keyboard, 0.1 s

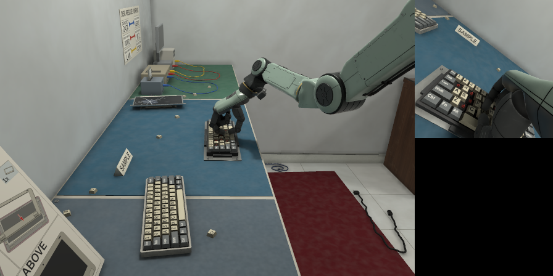R 68 473 1099, 0 100 0, -100 0 8, 2, tips 22 40 129, 24 68 131, 8 54 76, -13 52 68. Base. Camera 505, 0 41 91, 100 0 0

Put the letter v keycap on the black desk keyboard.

> f2 x2 thumb 0 -2 0 middle 0 0 1
